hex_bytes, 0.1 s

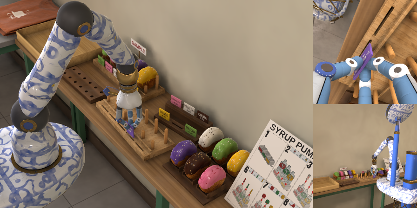R -58 1093 1295, 5 100 -7, 84 0 55, 2, tips 0 -12 147, 6 4 146, -6 4 146. Base. Camera 1170, 2 61 79, 100 -3 0

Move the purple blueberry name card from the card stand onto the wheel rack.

7FD80081080481C7F2FFF800800800800800800800800800800800800
